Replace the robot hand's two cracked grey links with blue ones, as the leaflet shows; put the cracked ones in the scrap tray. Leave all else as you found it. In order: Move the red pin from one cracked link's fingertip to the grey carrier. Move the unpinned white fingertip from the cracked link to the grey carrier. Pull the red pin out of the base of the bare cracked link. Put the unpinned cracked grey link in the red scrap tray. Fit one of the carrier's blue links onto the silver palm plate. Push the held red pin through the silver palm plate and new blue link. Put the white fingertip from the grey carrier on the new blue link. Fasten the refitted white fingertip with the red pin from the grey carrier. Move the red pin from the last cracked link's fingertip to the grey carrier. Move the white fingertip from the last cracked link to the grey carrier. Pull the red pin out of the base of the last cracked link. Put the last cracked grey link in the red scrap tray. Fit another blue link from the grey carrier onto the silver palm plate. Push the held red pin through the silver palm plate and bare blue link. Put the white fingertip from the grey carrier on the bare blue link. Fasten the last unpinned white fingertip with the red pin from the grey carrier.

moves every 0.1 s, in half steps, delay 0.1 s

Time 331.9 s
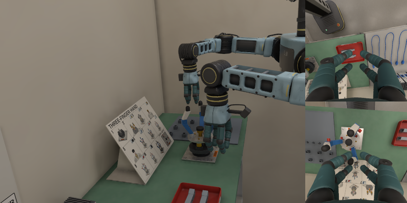C517 R536597546504600506465507407014t519485631i519515631m481517631r481484631e585544600 L539599436500600500448500415016t519516631i519484631m481483631r481517631e597550387

R508552446524602504500t500505500i500495500m500496500r500505500
R508550454523602506500t500505500i500495500m500496500r500505500
R506548460525602507500t500506500i500495500m500496500r500505500
R506548469525602507500t500505500i500495500m500496500r500505500
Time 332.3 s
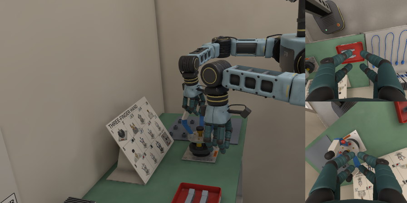C517 R537606536510598517418518445003t519491631i519510631m481513631r481490631e579546587 L539599436500600500448500415016t519516631i519484631m481483631r481517631e597551387

R509548473527602507500i500496500m500496500r500505500
R509548480529600509500t500502499i500498499m500499500r500501500e489524437
R512546487532600510500t500506497i500492496m500494497r500506497
R512544493534598511500t500510495i500485493m500487495r500513494
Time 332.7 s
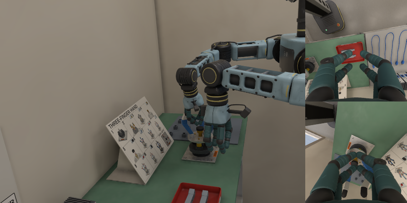C517 R538615531520595524402519506000t519494632i519508632m481509631r481494631e577551575 L539598437500600500447500415016t519516631i519484631m481483631r481517631e597551387

R517544498535594509500t500514493i500479489m500482491r500518490
R519536505531582508500
R524528512527568509500
R528516520519544507500
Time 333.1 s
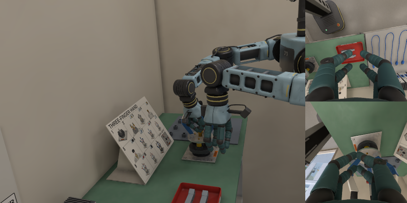C517 R540622530529591529418508556000t519496631i519506631m481507630r481496630e577556567 L539599436500600500448500415016t519516631i519484631m481483631r481517631e597550387

R529506524511524505500e500494525
R522500518
hold
hold
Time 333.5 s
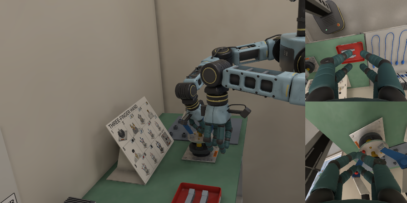C517 R544625533533589531435498576000t519496631i519506631m481507630r481496630e577556571 L539598437500600500447500415016t519516631i519484631m481483631r481517631e597550387

hold
hold
R509498506
R515498512498500499500
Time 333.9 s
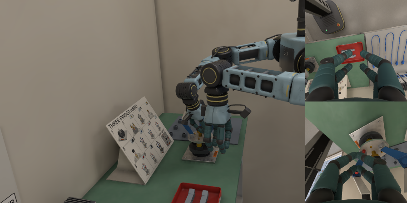C517 R545625533534589531435498576000t519496631i519506631m481507630r481496630e577556571 L539599436500600500448500415016t519516631i519484631m481483631r481517631e597550387

R517498513
R513498512
hold
R505500503
